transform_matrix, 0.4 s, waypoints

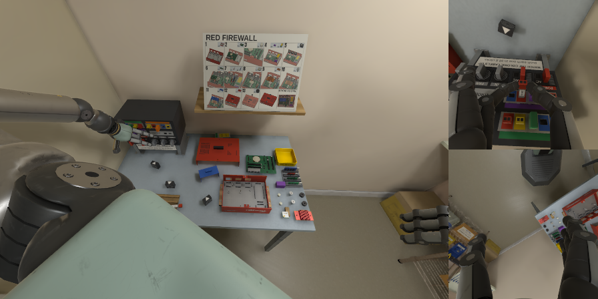R 384 -270 1329, 0 0 -100, 0 100 0, 126, tips 0 -75 145, 23 74 147, 0 74 147, -23 74 147. L 334 732 1063, 38 23 -90, -51 86 -1, 11, tips 0 14 145, 23 -84 143, 0 -14 146, -23 -90 139. Base. Camera 117 45 1657, 54 36 -76, 56 -83 0
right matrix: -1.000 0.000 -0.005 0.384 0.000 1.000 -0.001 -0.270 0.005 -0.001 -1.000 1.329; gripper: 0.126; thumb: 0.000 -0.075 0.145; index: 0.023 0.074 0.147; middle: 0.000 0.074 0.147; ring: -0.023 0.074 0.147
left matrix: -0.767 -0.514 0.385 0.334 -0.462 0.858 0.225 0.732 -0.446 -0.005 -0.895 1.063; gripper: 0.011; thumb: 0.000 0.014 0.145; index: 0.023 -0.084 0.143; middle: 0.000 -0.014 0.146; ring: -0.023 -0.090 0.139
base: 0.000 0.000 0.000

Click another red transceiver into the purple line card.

right matrix: -1.000 0.000 -0.004 0.384 0.000 1.000 0.000 -0.270 0.004 0.000 -1.000 1.329
left matrix: -0.767 -0.514 0.385 0.340 -0.462 0.858 0.225 0.735 -0.446 -0.005 -0.895 1.064; gripper: 0.000; thumb: 0.000 0.008 0.143; middle: 0.000 -0.005 0.143; ring: -0.023 -0.090 0.140
